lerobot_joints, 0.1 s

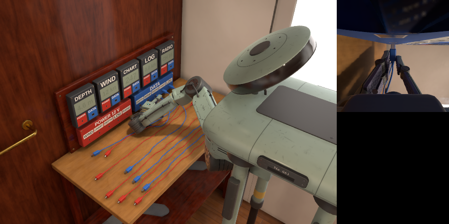R joints 46 101 -130 93 29 -109 42, 794 -325 849, 24 -97 -1, 1 -1 100, 14. Torso joints 613. Base. Camera -122 740 1832, 50 -62 -61, -78 -63 0
{"j1.pos": 46.0, "j2.pos": 100.8, "j3.pos": -129.7, "j4.pos": 93.2, "j5.pos": 28.5, "j6.pos": -108.6, "j7.pos": 41.9, "grip.pos": 11, "t1.pos": 613.2, "forward.pos": 0.0, "left.pos": 0.0, "turn_left.pos": 0.0}

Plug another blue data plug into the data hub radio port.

{"j1.pos": 45.5, "j2.pos": 100.5, "j3.pos": -129.7, "j4.pos": 92.2, "j5.pos": 28.4, "j6.pos": -108.1, "j7.pos": 41.5, "grip.pos": 0, "t1.pos": 613.2, "forward.pos": 0.0, "left.pos": 0.0, "turn_left.pos": 0.0}
